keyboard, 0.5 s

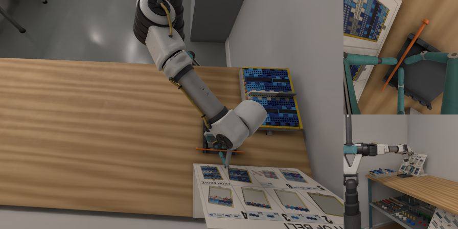R 197 688 80, -1 98 -19, 7 19 98, 19, tips 0 -16 167, 14 8 167, -14 8 167. Base. Camera 682, 0 94 34, 100 0 0

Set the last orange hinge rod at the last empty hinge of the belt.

> f1 x9 thumb 0 3 1 index -3 -2 0 middle 4 -3 0
